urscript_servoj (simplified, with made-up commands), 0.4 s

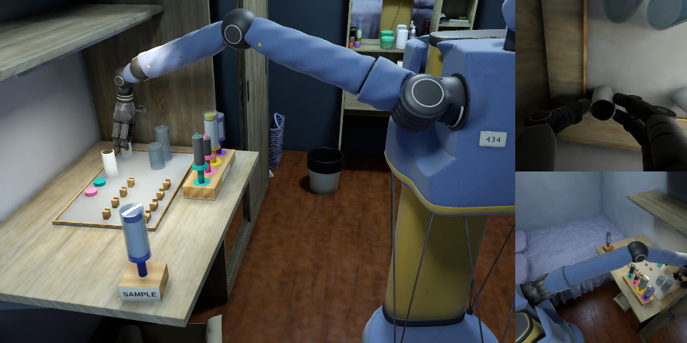R joints 46 122 -145 48 7 53 79, -383 -1203 928, -7 -16 -99, 99 -15 -5, 36, tips 0 -29 177, 15 29 178, -15 29 178. Torso joints 617. Base. Camera 1242 -714 1658, -88 1 -48, 3 100 -2
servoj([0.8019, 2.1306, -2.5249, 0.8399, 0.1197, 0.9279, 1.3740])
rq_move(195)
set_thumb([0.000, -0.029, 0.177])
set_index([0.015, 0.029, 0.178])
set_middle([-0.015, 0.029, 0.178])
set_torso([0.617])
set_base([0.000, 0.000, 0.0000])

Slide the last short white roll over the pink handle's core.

servoj([0.6130, 2.2104, -2.3789, 1.0503, 0.1769, 0.7960, 1.3412])
rq_move(222)
set_thumb([0.000, -0.027, 0.176])
set_index([0.015, 0.027, 0.177])
set_middle([-0.015, 0.026, 0.177])
set_base([0.000, 0.000, 0.0001])
